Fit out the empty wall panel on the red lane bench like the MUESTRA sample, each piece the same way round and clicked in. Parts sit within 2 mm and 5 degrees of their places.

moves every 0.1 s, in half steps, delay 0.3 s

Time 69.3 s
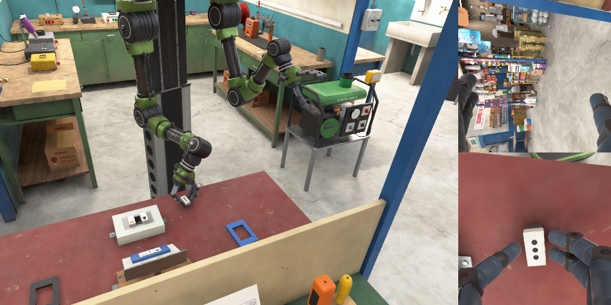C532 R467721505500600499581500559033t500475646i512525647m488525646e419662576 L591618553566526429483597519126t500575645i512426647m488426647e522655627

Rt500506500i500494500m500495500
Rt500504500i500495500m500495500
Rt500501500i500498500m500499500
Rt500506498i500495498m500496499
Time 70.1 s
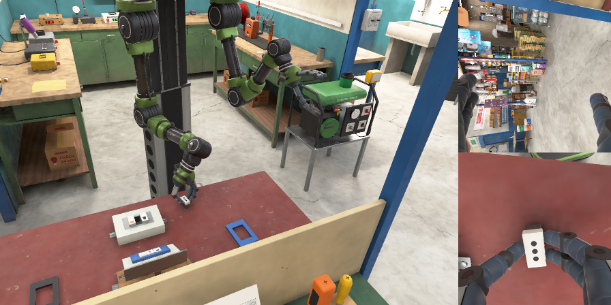C532 R467721505500600499581500559018t500483645i512517646m488518646e419662576 L591618553566526429483597519126t500575645i512426647m488426647e522655627

R498446502t500513495i500488496m500489497
R498454502
R498470502
Rt500512495i500489496m500490496
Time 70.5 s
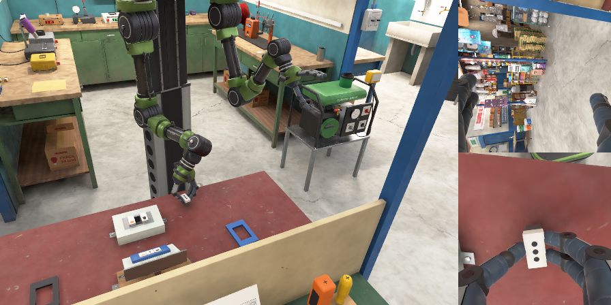C532 R467715505500600499581500559017t500483645i512517646m488518646e419662576 L591618553566526429483597519126t500575645i512426647m488426647e522655627

Rt500511496m500491497
Ri500490497
hold
R496496499
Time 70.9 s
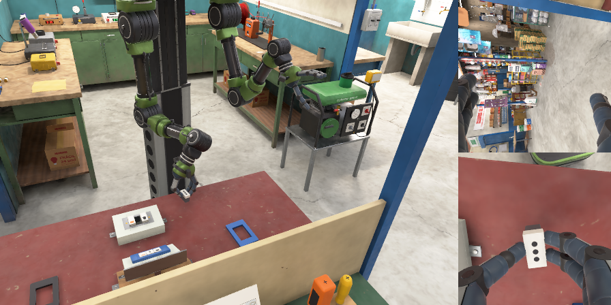C532 R467713505500600499581500559017t500483644i512517646m488518646e419662576 L591618553566526429483597519126t500575645i512426647m488426647e522655627

R486482491
R471466477500504500500
R444454456502508498500t500510497
R422454438502512498500m500492497
R405460423502514498500
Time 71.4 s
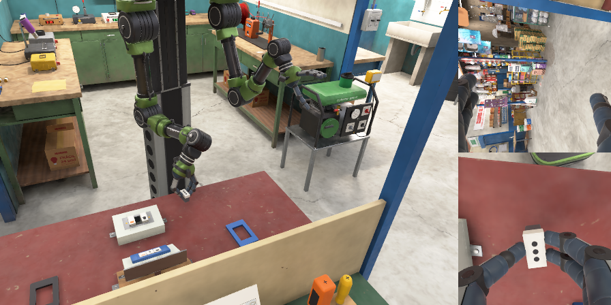C532 R466712505500600499581500559017t500483644i512517647m488518646e419662576 L591618553566526429482597519126t500575645i512426647m488426647e522655627

R398470416500514498500i500491497
R395478413500516498500
R393488413500516498500t500509497i500492497m500493498
R393494413500516498500
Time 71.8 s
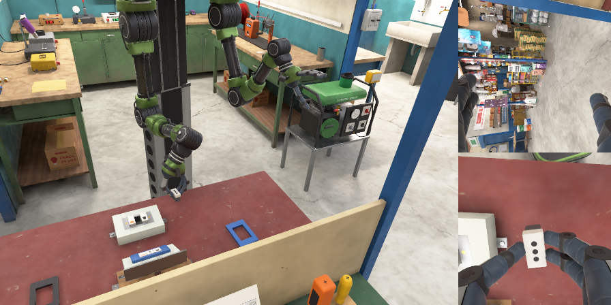C532 R455705495502600501584498554018t500483645i512517646m488518646e420662574 L591618553566526429483597519126t500575645i512426647m488426647e522655627

R393502415498516498500
R406510425498514498500t500508497
R423516440498510498500
R450520463
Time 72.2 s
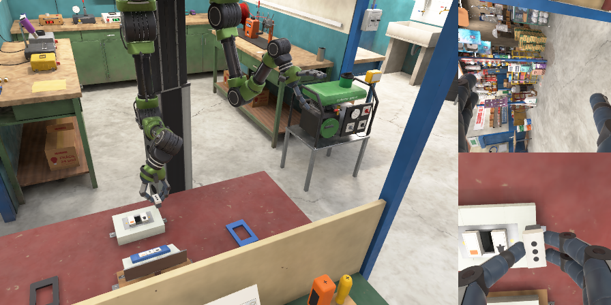C532 R439703481503600501589497546018t500483645i512517646m488518646e421661568 L591618553566526429483597519126t500575645i512426647m488426647e522655627

R474520481
R491516494498502500500
hold
hold
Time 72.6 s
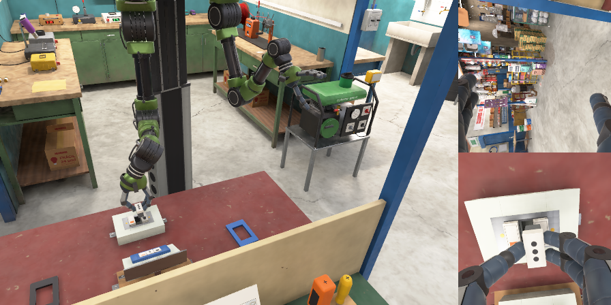C532 R427706472505600500591496542018t500482645i512517646m488518646e421661563 L590618553566526429483597519126t500575645i512426647m488426647e522655627

hold
hold
R499502504
R499508504
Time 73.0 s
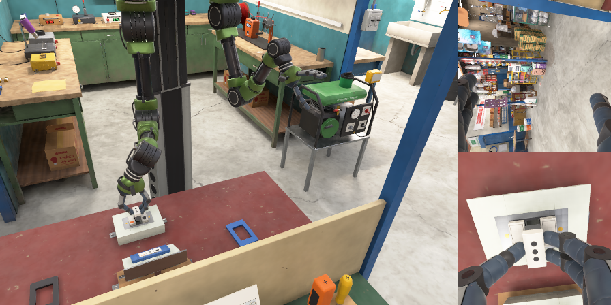C532 R427707472504600500591496541018t500482645i512517646m488518646e421661563 L591618553566526429483597519126t500575645i512426647m488426647e522655627

R499516504
R498522502
R498522502
R498520502
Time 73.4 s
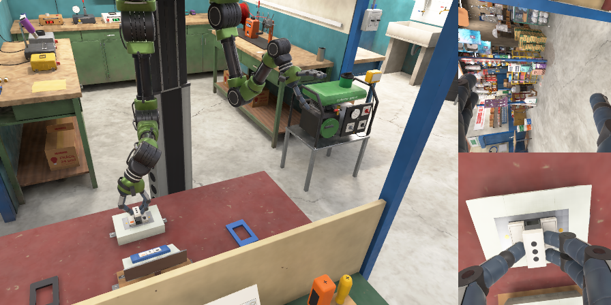C532 R427709472504600500591496541018t500483645i512517646m488518646e421661563 L591618553566526429483597519126t500575645i512426647m488426647e522655627

R498516502
R500512502
hold
hold
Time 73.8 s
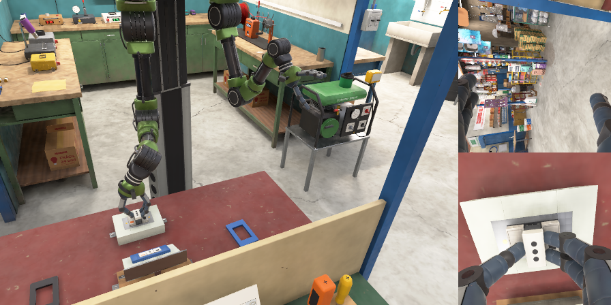C532 R426712472504600500591496541018t500483645i512517646m488518646e421661564 L591618553566526429483597519126t500575645i512426647m488426647e522655627

hold
R498500502
hold
hold
hold
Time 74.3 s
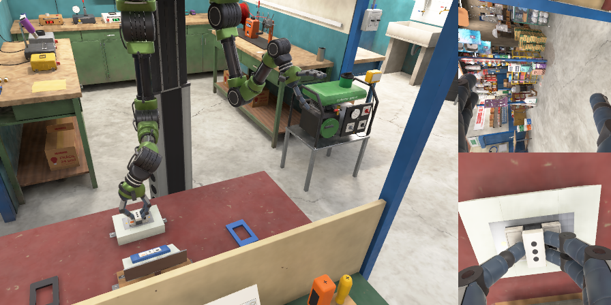C532 R426713472504600499591496541020t500482645i512518646m488519646e421661564 L591618553566526429483597519126t500575645i512426647m488426647e522655627

Rt500507498i500494498m500494498
Rt500502499i500498499m500498499
Rt500499500i500501500m500501500
Rt500498500i500502500m500502500
Rt500497500i500503500m500503500
Rt500496500i500504500m500504500
Rt500496500i500503500m500503500
Rm500501500
R502498502t500497500
R514492507501502504500
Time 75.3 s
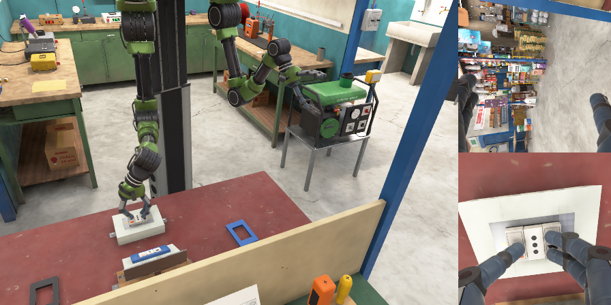C532 R426713472504600499591496541027t500478645i512522647m488522646e421661564 L591618553566526429483597519126t500575645i512426647m488426647e522655627

R527488511500502508500
R533490514500500508500i500501500
R533496514m500501500
R523508512501500504500
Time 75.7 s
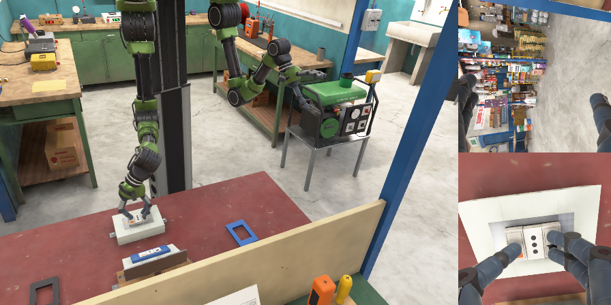C532 R428713472503600500591498540030t500475645i512522647m488523646e421661564 L590618553566526429483597519126t500575645i512426647m488426647e522655627

R512518508
R505528503
R500530502t500500501
R500530502
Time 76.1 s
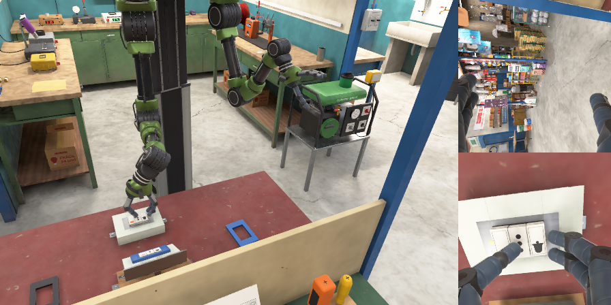C532 R432713474500600500592500540031t500475645i512523647m488523646e422661564 L591618553566526429483597519126t500575645i512426647m488426647e522655627

hold
hold
Rt500499502
hold
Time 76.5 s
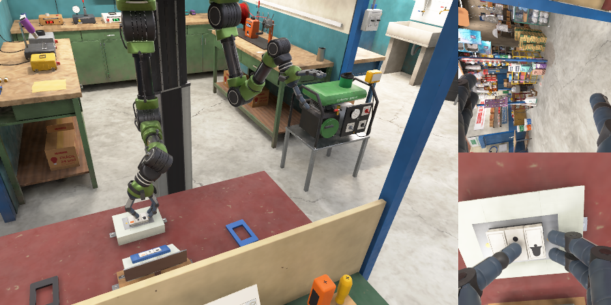C532 R432714474498600498592502540030t500476644i512523647m488523646e422661563 L590617554566526429483597519126t500575645i512426647m488426647e522655627

Rt500498503
R500524502
R500506502
R505490503505496493500t500492503i500505500m500505500
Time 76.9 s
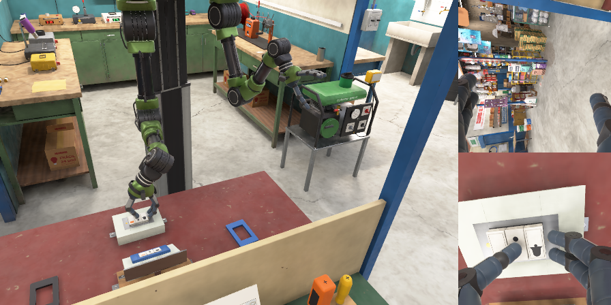C532 R432714474497600498592503540030t500476645i512523647m488523646e422661563 L591618554566526429482597519126t500575645i512426647m488426647e522655627

R525478501505486493500t500482502i500513500m500513500
R549468498503472495500t500471500i500521500m500521500
R573464498501460496500t500468498i500526500m500525500
R589468498500452498500t500475498i500527500m500527500
R600476498500448498500t500479498i500527499m500524500
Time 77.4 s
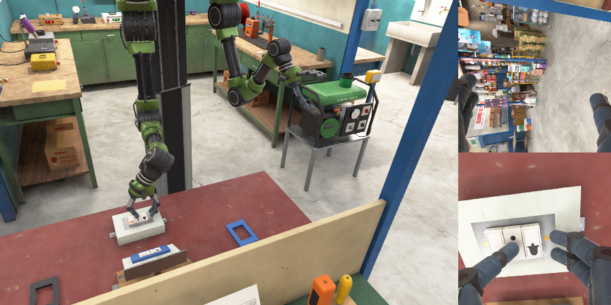C532 R434713474499600500590501543049t500465647i512531647m488531647e423661563 L591618553566526429482597519126t500575645i512426647m488426647e522655627

R605482495500446500500t500485500i500519500m500522500
R605488495500446500500t500490500i500514499
R605490493500446498500m500507499
R605494495500446498500
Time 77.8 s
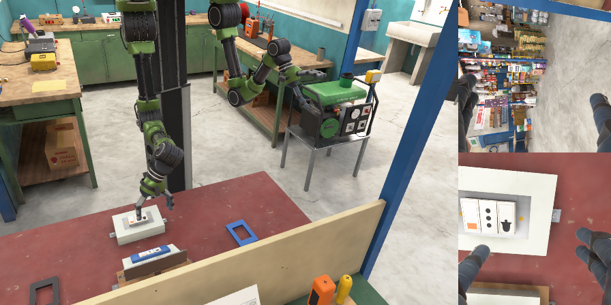C532 R450708473500600500575500567121t500429645i512567647m488567647e425660562 L591617553566526429483597519126t500575645i512426647m488426647e522655627

R605494495500444498500
R606494497500444498500m500501500
R606496497500446498500
R603496496500446498500
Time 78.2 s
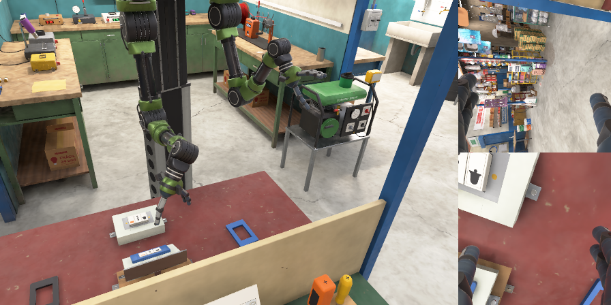C532 R464707472499600500555500583126t500425646i512574646m488573647e429659559 L591618553566526429483597519126t500575645i512426647m488426647e522655627

R603498496500446498500
R603498496500446498500
R605500495500446498500
R605500495498446498500
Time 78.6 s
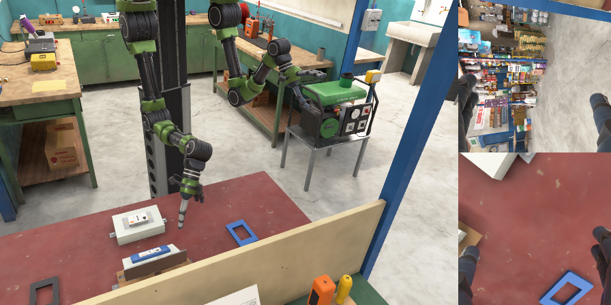C532 R480706471500600500529500596126t500425646i512574646m488574647e434658556 L591618553566526429483597519126t500575645i512426647m488426647e522655627

R605502495498446498500
R603502496500446498500
R603504496500446500500
R603506496500444500500
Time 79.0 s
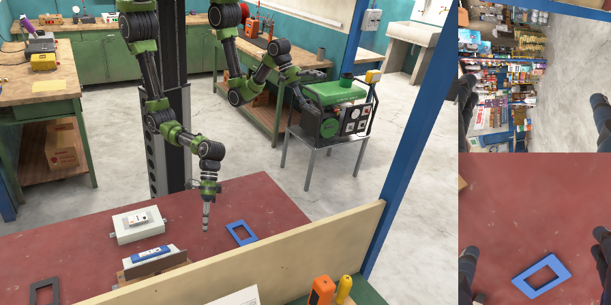C532 R499707470500600500496500600126t500425646i512574646m488574647e440656552 L591618553566526429483597519126t500575645i512426647m488426647e522655627

R603508496500446498500
R591510496500452498500
R573510498500462498500
R545514499500476498500
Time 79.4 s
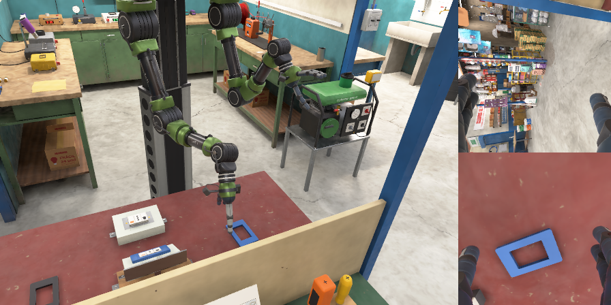C532 R515708469499600500467499595126t500425646i512574646m488574647e448651547 L591618553566526429482597519126t500575645i512426647m488426647e522655627

R523518502
R508514500500494498500
hold
R500502500
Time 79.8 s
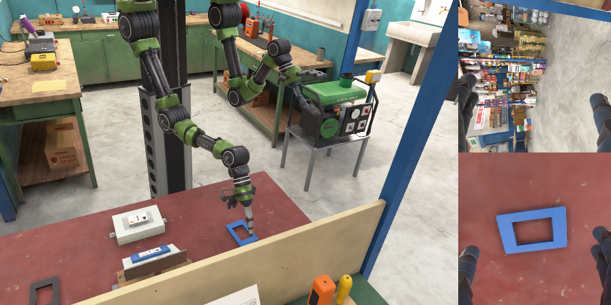C532 R524710468499600500453500588126t500425646i512574646m488574647e453648543 L591618553566526429482597519126t500575645i512426647m488426647e522655627

hold
hold
hold
R496534503
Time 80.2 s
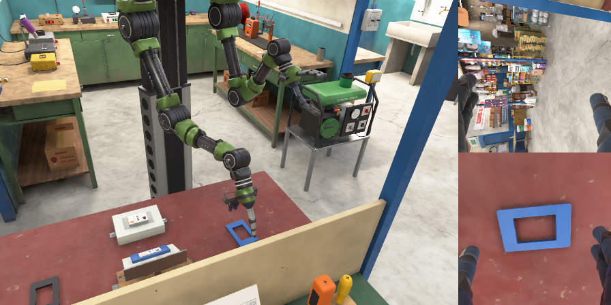C532 R525711468500600500451500587126t500425646i512574646m488574647e453648543 L591618553566526429483597519126t500575645i512426647m488426647e522655627

R496566503m500499500
R496582503
R498572502
R498554502
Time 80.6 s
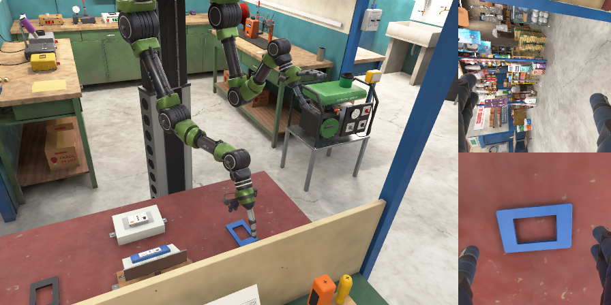C532 R524717468500600500451500587126t500425646i512574646m488573647e454648543 L591618553566526429483597519126t500575645i512426647m488426647e522655627

R496538503
R496522503
hold
hold
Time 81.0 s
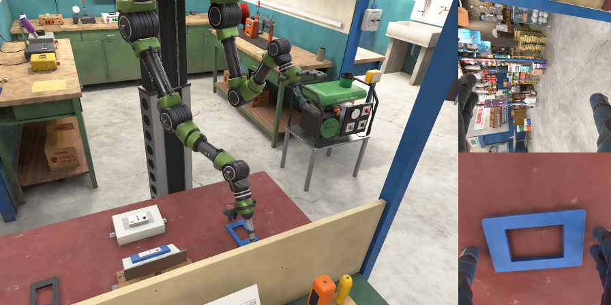C532 R524726468500600500451500587126t500425646i512574646m488573647e455646541 L591618553566526429482597519126t500575645i512426647m488426647e522655627

Rt500504500i500495500m500496500
Rt500511500i500489500m500495500
Rt500508500i500495500m500495500
Ri500495500m500495500
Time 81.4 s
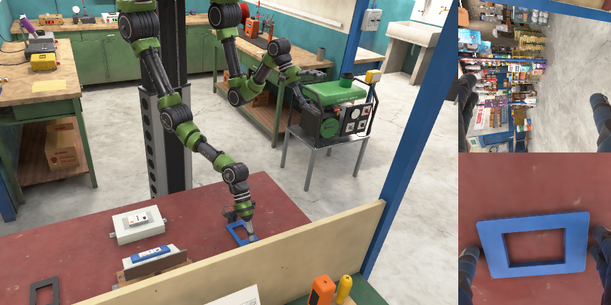C532 R524727468500600500451500587126t500427646i512571646m488572647e456646541 L591618553566526429483597519126t500575645i512426647m488426647e522655627

Rt500499500i500499500m500495500
Rt500507502i500494502m500495502
Rt500521503i500485503m500487503
Rt500532503i500476504m500478505
Ri500475503m500477504
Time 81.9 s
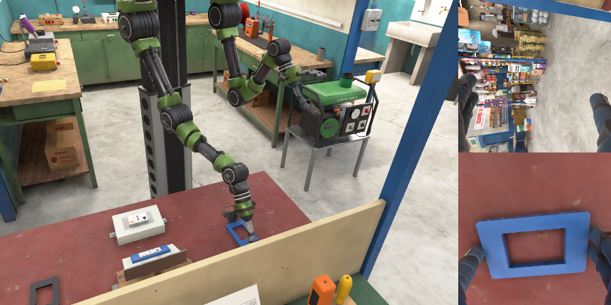C532 R524727468500600500451500587118t500432645i512567646m488567646e456646541 L591618553566526429482597519126t500575645i512426647m488426647e522655627

R498492502t500527502
R498480502t500525502i500477503m500479503
R498458502t500523502i500478503m500481503
R500442500t500522502i500479503
